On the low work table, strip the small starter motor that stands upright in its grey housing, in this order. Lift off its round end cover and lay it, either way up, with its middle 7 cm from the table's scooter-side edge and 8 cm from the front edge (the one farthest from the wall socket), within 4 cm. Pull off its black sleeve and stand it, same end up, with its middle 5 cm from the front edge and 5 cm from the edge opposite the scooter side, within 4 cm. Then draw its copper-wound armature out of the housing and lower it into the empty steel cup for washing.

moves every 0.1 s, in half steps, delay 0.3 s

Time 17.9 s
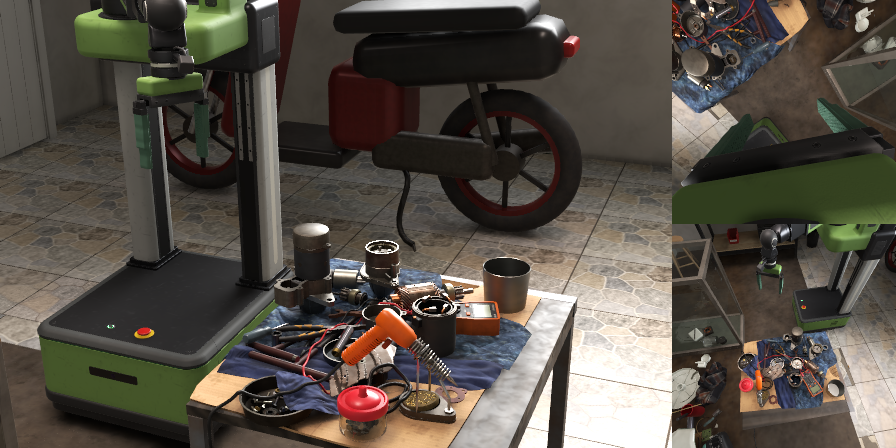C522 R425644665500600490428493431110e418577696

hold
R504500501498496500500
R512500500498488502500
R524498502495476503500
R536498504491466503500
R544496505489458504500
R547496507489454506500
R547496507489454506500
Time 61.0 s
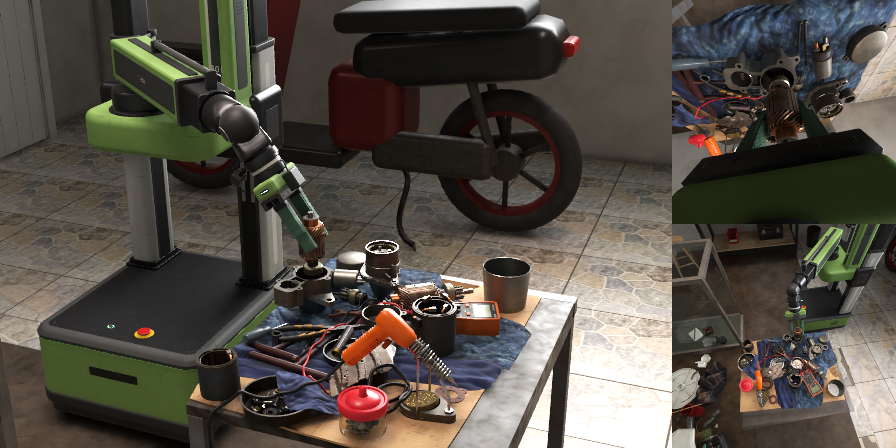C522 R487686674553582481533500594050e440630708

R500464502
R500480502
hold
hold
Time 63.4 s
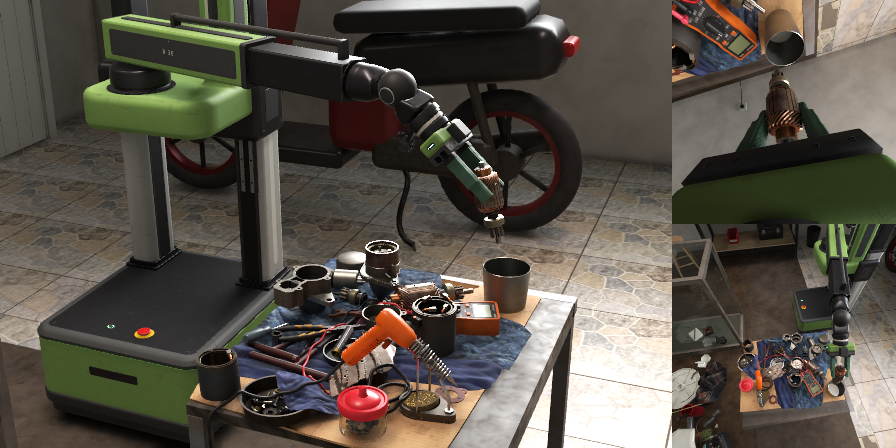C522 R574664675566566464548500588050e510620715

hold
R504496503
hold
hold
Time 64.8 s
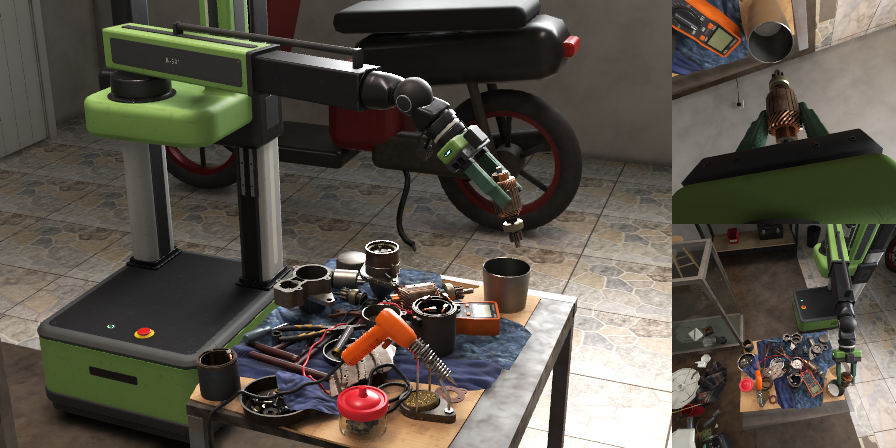C522 R579670676567564463549500587050e514627716

R498560500e500558500
R498560500e500558500
R498562500e500558500
R500562502e500558500
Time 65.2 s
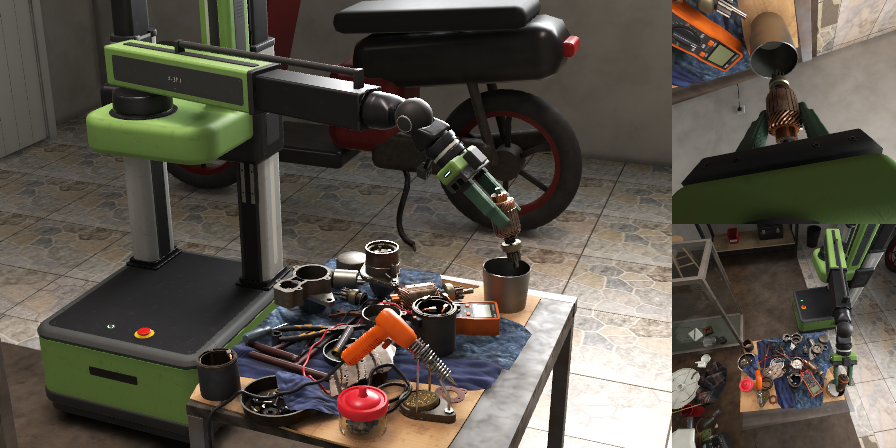C522 R579681676567565463549500587050e514637716

R500560502e500558500
R500552502e495558503
R498538500e493550503
R498522500e496530501
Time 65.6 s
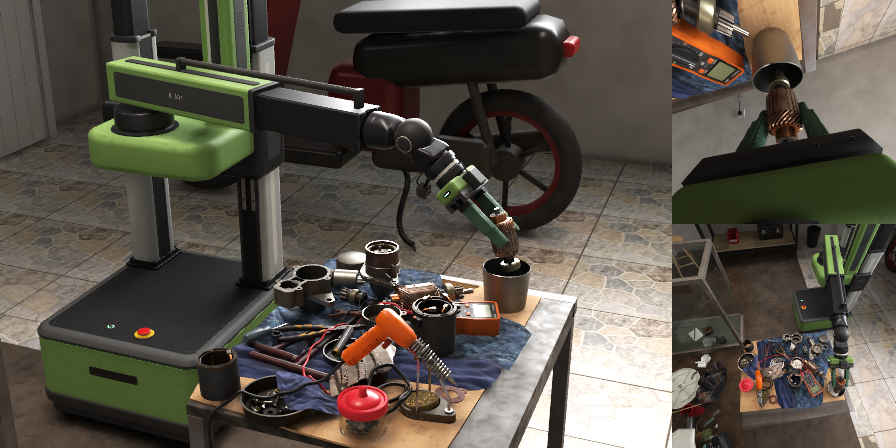C522 R579691676566565463549500587050e514647716

hold
hold
hold
hold
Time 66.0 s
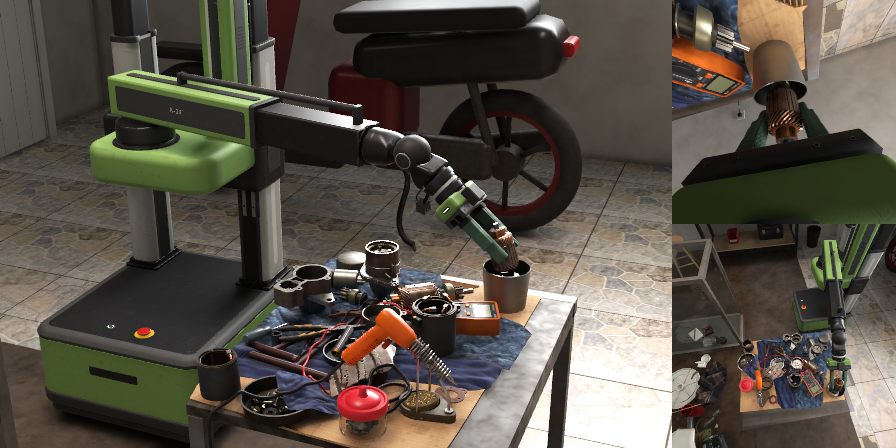C522 R579696676567564463549500587050e514653716

R495500503500500500500
R491502507500500502500
R488504510501500504500
R488504510
R493504505502500502500
R498506502501500504526
hold
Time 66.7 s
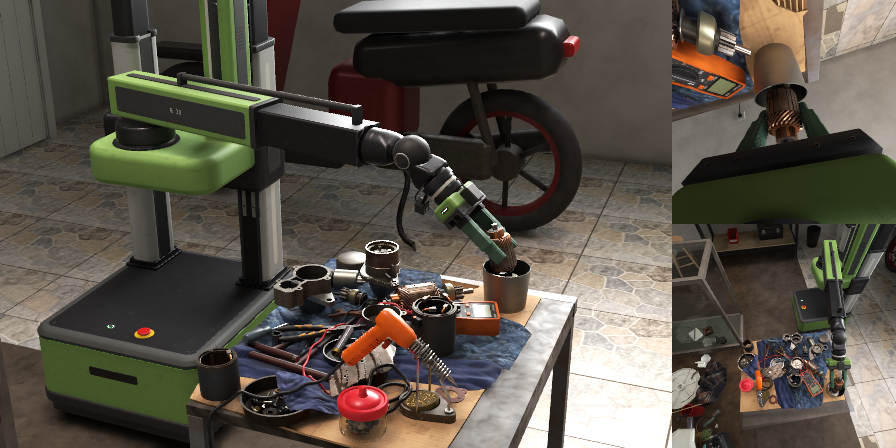C522 R578697677566565463549500587050e513653717

R500504500
hold
hold
hold
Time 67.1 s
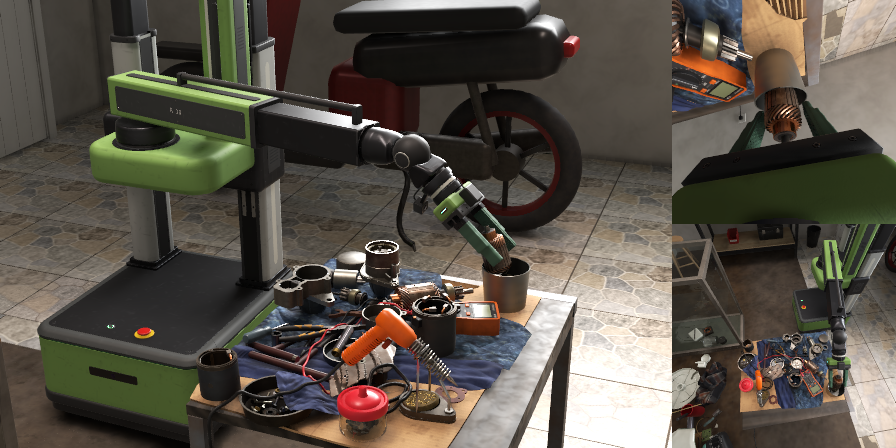C522 R577698678565566463549501587076e514653717

R500498500
R500490500e500492500
R500478500e500478500
R500460500e498462500
R500442500e496450501
